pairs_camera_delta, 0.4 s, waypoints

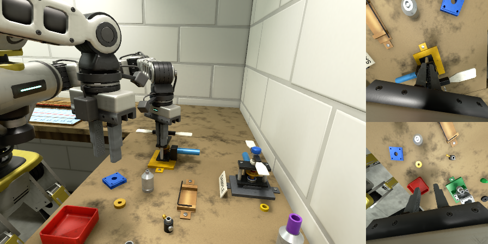R -145 58 397, -3 94 33, 89 18 -42, 32. L -66 59 649, -3 93 36, -75 -26 61, 6. Base. Camera 1210, 3 -94 -33

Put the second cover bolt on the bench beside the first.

R: position x=+0 y=+0 z=+0 | L: position x=+0 y=-3 z=-1 rotation rx=+1.1 ry=-41.9 rz=-16.2 grip=-5
